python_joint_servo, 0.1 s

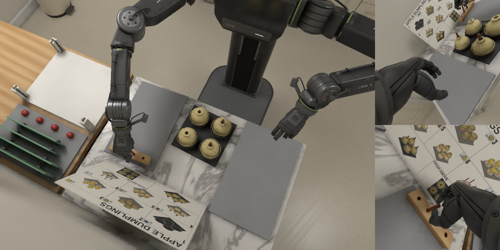R joints 92 31 -110 57 98 -38 7, 706 -207 69, 0 0 -100, 94 34 0, 10, tips 14 23 91, 15 55 92, 5 37 62, -8 34 55, -18 33 50. L joints 119 81 -115 134 73 -59 39, 433 253 162, 0 0 -100, -94 34 0, 39, tips 12 -13 105, 20 -65 106, 5 -65 106, -8 -34 56, -18 -33 50. Torso joints 657. Base. Camera 839 145 1017, -31 -20 -93, -44 90 -5
right.servo_j([1.606, 0.538, -1.923, 1.000, 1.707, -0.665, 0.122])
right.gripper.move(0.010)
right.move_thumb(0.014, 0.023, 0.091)
right.move_index(0.015, 0.055, 0.092)
right.move_middle(0.005, 0.037, 0.062)
right.move_ring(-0.008, 0.034, 0.055)
right.move_little(-0.018, 0.033, 0.050)
left.servo_j([2.072, 1.412, -2.016, 2.339, 1.270, -1.022, 0.680])
left.gripper.move(0.039)
left.move_thumb(0.012, -0.013, 0.105)
left.move_index(0.020, -0.065, 0.106)
left.move_middle(0.005, -0.065, 0.106)
left.move_ring(-0.008, -0.034, 0.056)
left.move_little(-0.018, -0.033, 0.050)
torso.move(0.657)
base.move(0.000, 0.000, 0.000)

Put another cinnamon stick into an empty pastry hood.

right.servo_j([1.611, 0.533, -1.941, 0.997, 1.721, -0.654, 0.120])
right.gripper.move(0.003)
right.move_thumb(0.014, 0.028, 0.091)
right.move_index(0.015, 0.050, 0.092)
right.move_ring(-0.008, 0.033, 0.055)
left.move_thumb(0.013, -0.013, 0.105)
left.move_little(-0.017, -0.033, 0.050)
